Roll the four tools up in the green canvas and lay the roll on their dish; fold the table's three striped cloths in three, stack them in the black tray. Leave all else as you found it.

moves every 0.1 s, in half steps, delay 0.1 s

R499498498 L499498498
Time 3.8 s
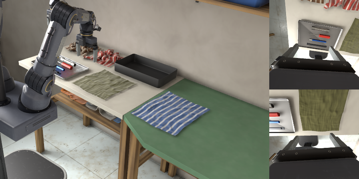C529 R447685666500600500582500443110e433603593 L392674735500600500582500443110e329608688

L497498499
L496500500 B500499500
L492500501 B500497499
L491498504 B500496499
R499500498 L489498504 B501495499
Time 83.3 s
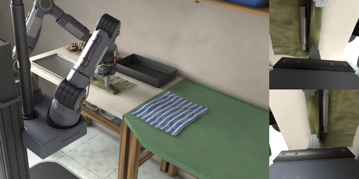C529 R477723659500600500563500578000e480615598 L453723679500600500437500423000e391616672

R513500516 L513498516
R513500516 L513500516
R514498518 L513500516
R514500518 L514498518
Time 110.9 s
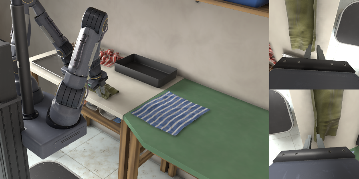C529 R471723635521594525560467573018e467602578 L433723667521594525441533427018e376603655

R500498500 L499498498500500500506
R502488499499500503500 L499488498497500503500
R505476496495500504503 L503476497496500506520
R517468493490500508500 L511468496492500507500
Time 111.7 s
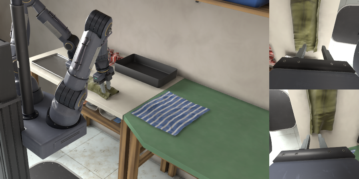C529 R479715633513598516562480575034e472603569 L438716666514598517438521425061e373604658

R562488484488498509507 L553492492492500507513
R561490486490500506500 L553494494492500507500
R563490485490500506507 L555498493491500506506
R561492486491500506500 L552504496491500506500
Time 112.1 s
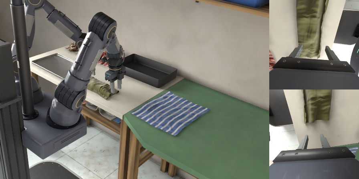C529 R492713630506599508563490577048e476604566 L450715665508599510437512423087e383607661

R563494485493500505506 L553508494491500506504
R557494486493500505500 L550510495491500506500
R553494487495500504503 L546512497493500505503
R543496489496500501500 L538514498493500505500
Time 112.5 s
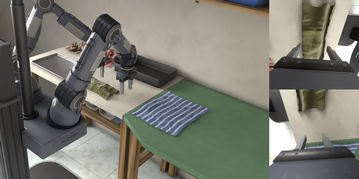C529 R505712627502600503563497578058e480606567 L461717664503600504437505423095e394613665

R533498491496500501500 L531512496495500504500
R523498493496500501500 L521508498497500503500
R515498494 L514506499
R506498498
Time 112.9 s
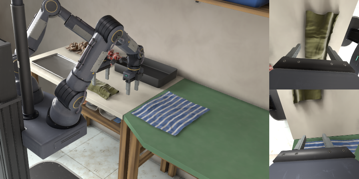C529 R512712626500600500563500578058e483608568 L467719663499600500437500423094e402617666

R502498499500500500503
L497498499
hold
hold
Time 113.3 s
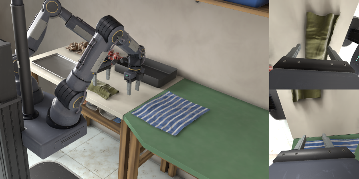C529 R513711626500600500563500578058e483608568 L468720663500600501437500423094e403618666

hold
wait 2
L500508500
L501518502497500499500
L501524502
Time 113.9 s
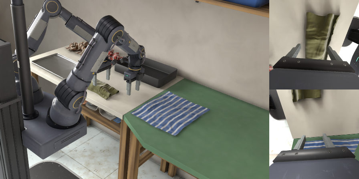C529 R513711626500600500563500578061e483608568 L468720663500600501437500423094e403618666

L498524501
L497522499
L497522499500500500495
L495514498
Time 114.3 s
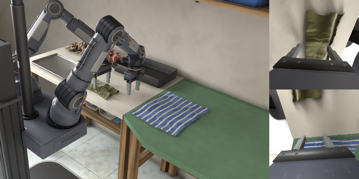C529 R513711626500600500563500578061e483608568 L469726663500600499437499423094e405620668

L495506498502500499490
L494500496
L496498495500498500493
L496498495
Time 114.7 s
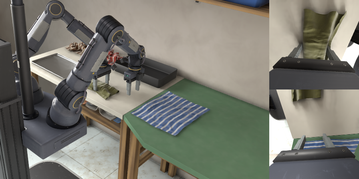C529 R513711626500600500563500578061e483608568 L468728663500600500436500423084e406621668

L496498495500500500494
L494498496
L493500494500500500493
hold
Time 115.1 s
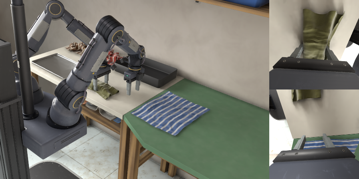C529 R513711626500600500563500578061e483608568 L467727662500600500437500422076e406620667

L493504494500500500492
L493504494
L496502495500500500496
L497498497
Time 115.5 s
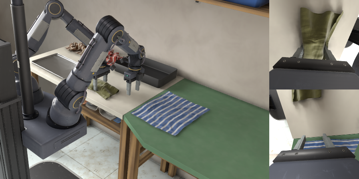C529 R513712626500600500563500578061e483608568 L467728661500600500437500422066e405620667

L496498495500500500496
hold
L496498495499500498497
hold
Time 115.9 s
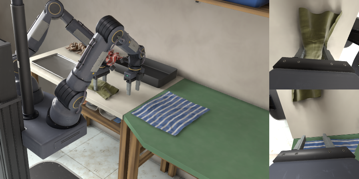C529 R513711626500600500563500578061e483608568 L466728660500600500437500422058e405620667

L495500498500500500500
L495500498
hold
hold
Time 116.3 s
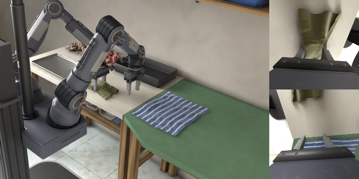C529 R513711626500600500563500578061e483608568 L466728660500600500437500422056e405619666

hold
hold
L498498501500500500505
L498496501500500500511
L501496502
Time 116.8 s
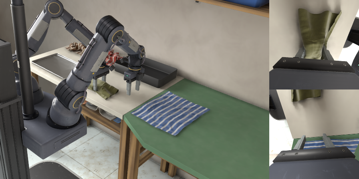C529 R513711626500600500563500578061e483608568 L466728660500600500437500422056e405619666

L501494504500500500515
L501492504
L501490502
L501492502
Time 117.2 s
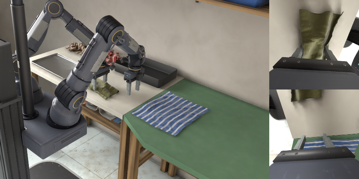C529 R513711626500600500563500578061e483608568 L466727661500600500437500422070e405619667

hold
hold
hold
R496498500500500500497 L497486499
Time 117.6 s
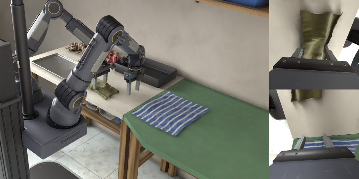C529 R513711626500600500563500578061e483608568 L466726661500600500437500422070e404619667

R491498499500500500490 L497472499
R481500501 L496458500
R469502504499500498480 L492454501500502500485
R452504509 L479466506
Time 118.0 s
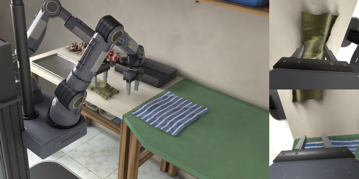C529 R511712626500600500563500578051e483608568 L466721661500600500437500422070e402617666

R441504513500500500492 L461484511500500500473
R434506518 L447492517
R437508519500500500493 L439496520500500500481
R437510519 L435498520
